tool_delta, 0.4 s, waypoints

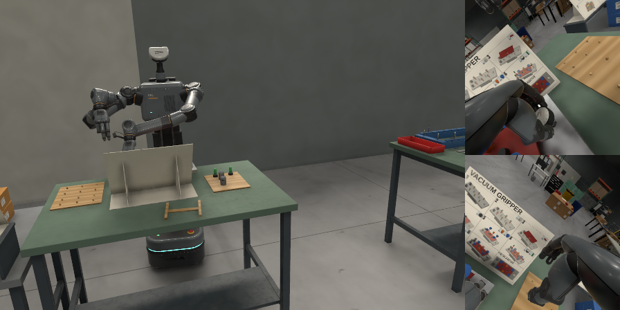R -651 390 1694, 1 100 -1, 30 -1 -96, 61, tips 17 8 124, 27 85 125, 6 85 125, -13 40 67. L -599 585 1800, 0 100 -1, -15 1 99, 34, tips 17 -22 124, 26 -73 124, 6 -73 124, -14 -42 56. Base. Camera 692, -1 29 96, 100 4 0

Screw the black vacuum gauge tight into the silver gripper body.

R500501500500500500499t500499500i500501500m500500500r500500499 L518512500500500500502t500501500i500499500m500499500r500500500 B500500500
